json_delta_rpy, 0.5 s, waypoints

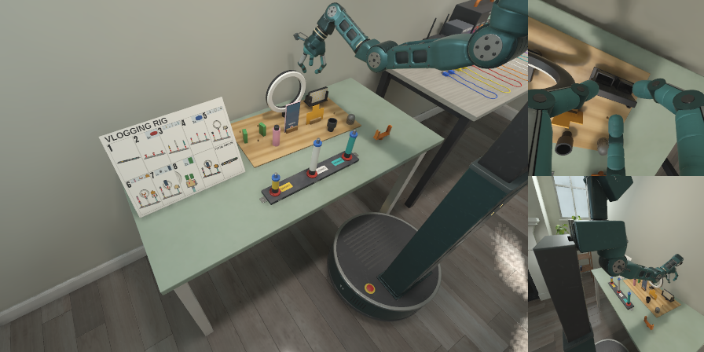R 694 66 203, 20 -13 -97, -12 -99 11, 43, tips 0 -30 152, 26 15 153, -26 15 152. Base. Camera -229 865 846, 56 -34 -76, -51 -86 0

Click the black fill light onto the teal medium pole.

{"arm": {"position": {"x": -25.7, "y": -35.4, "z": -73.4}, "rotation": {"roll": 7.9, "pitch": 11.3, "yaw": -25.4}, "grip": 0.30, "index": {"index_x": 0.0, "index_y": 0.6, "index_z": 0.1}, "middle": {"middle_x": 0.0, "middle_y": 0.6, "middle_z": 0.1}}}
